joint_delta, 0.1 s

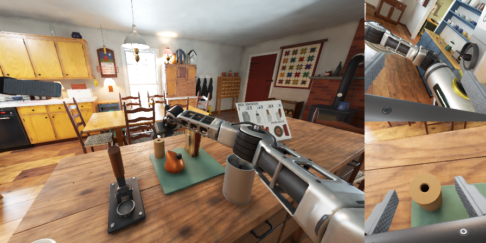R joints 88 30 -81 55 -114 51 24, 740 -238 155, 74 7 -67, 10 -100 0, 81. L joints 72 24 -20 95 -42 86 -9, 335 63 442, -48 -87 -7, -84 44 32, 110. Torso joints 474. Base. Camera 123 -43 441, 84 -43 -32, -46 -89 0

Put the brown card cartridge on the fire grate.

R495495499491499493498500 B500500500
